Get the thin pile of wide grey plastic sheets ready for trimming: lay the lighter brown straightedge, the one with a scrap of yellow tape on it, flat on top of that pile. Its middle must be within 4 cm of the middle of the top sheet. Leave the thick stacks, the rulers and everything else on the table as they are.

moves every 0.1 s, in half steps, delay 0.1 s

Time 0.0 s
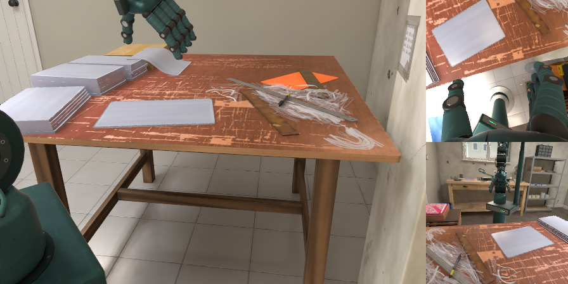C524 R468527455516590540590503458126t500424645i535574647m512574647r488574647l465574647

hold
Ri500503499l500503499
Ri500511495l500511495
Ri500517491l500517491
Ri500521487l500521487
Ri500517489l500517489
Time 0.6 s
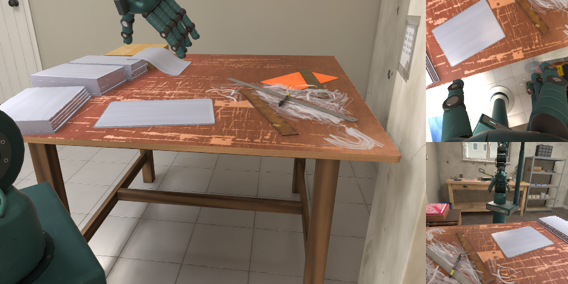C524 R468527455516590540590503458126t500424645i535592637m512574647r488574647l465592637

Ri500512492l500512492
Ri500507494l500507494
Ri500504497l500504497
hold
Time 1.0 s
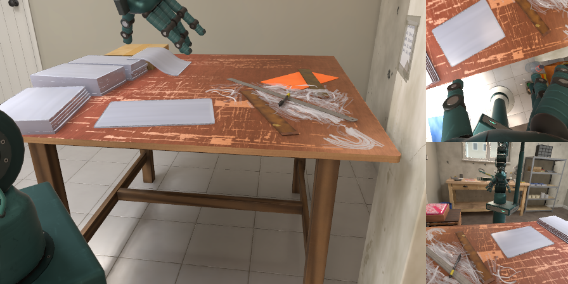C524 R468527455516590540590503458126t500424644i535601630m512574647r488574647l465601630

R503502500499498498500t500504500m500496500r500496500
R505504503500494497500t500507500m500493500r500493500
R514506507499488493500t500510500m500490500r500490500
R522510510498480489500t500511500m500490500r500490500
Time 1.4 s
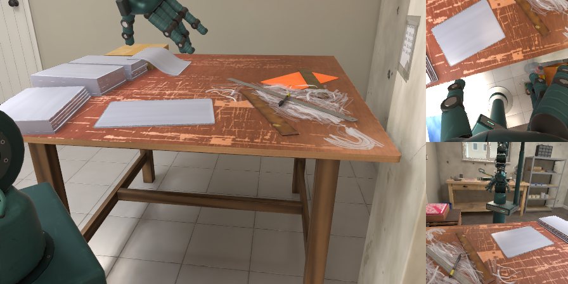C524 R469528456516590541592501462118t500430645i535603629m512566647r488566647l465603629

R530516514496472483500t500510499m500490499r500490499
R538522517494462478500t500508499m500489499r500489499
R548526522492454472500t500506500m500489500r500489500
R558530527491446468500t500506499m500489500r500489500
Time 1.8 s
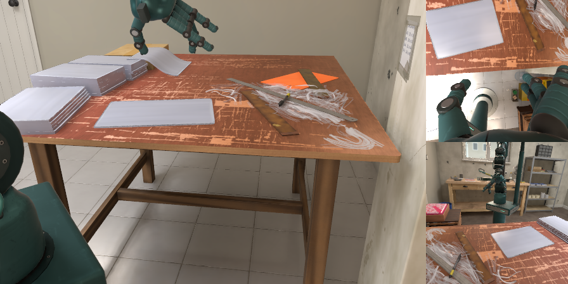C524 R477532459519589541598485488096t500439645i535603629m512553646r488553646l465603629

R560534530490442464500t500507500m500489498r500489498
R562536529489440462500t500508499m500489493r500489493
R562536529487440461500t500509500m500489489r500489489
R565536529487438461500t500510499m500495493r500495493
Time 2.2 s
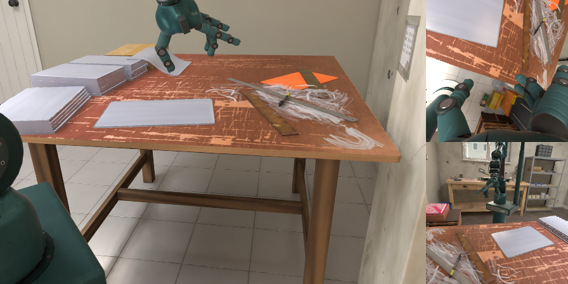C524 R492541466525587543583458537072t500447645i535603629m512537638r488537638l465603629

R563536530486438459500t500511496m500496493r500496493
R565538529485438458500t500511493m500498497r500498497
R562538529483440459500t500511490
R565540529480438459500t500505493
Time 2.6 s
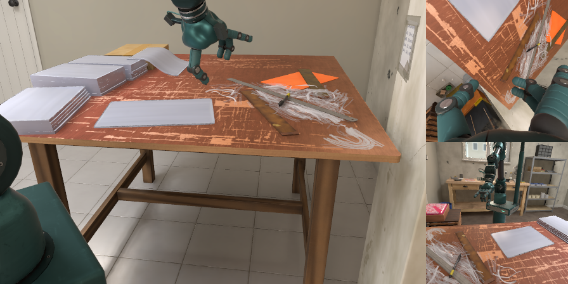C524 R504548472529584545548446569058t500459639i535603629m512535634r488535634l465603629

R562540529477438462500t500504493
R562540529474438464500t500502499m500498499r500498499
R562540529470438468500t500504501i500497502m500495498r500495498l500497502
R562544529467436471500t500500499i500500499m500501500r500501500l500500499
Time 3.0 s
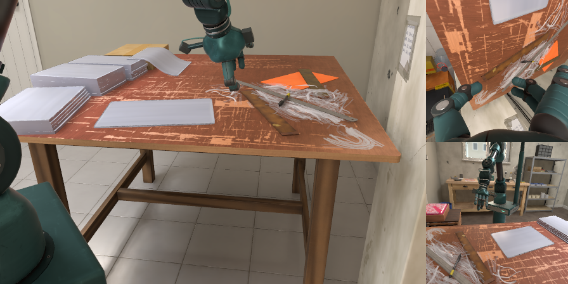C524 R518556478530585543497456590051t500463634i535602630m512533634r488533634l465602630

R560544530464434473500t500500498i500501499m500502501r500502501l500501499
R559544528463432476500m500503501r500503501
R558544527465432480500
R553546525466430485500
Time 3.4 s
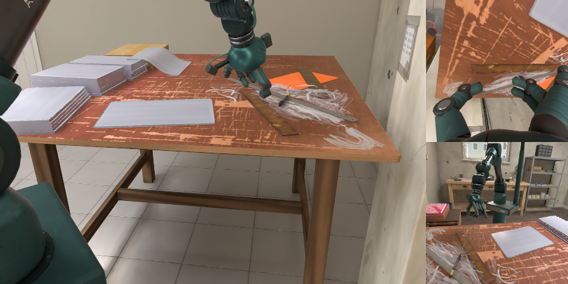C524 R530566484526591533447485583052t500464632i535603629m512534634r488534634l465603629

R548544525464428489500
R545544522467428492500
R537542518469430495500
R533540517470432499500
